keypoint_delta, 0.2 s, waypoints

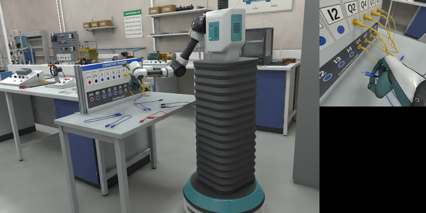R -243 362 1939, -50 86 6, 40 17 90, 1, tips 17 35 106, 19 56 108, 6 45 62, -10 43 56, -22 42 50. Base. Camera 1256, -1 25 97, 100 6 0

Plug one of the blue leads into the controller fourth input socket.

R485518532511505510511504500t501506498i501495498m500499501r500499500l501499500 B500500500
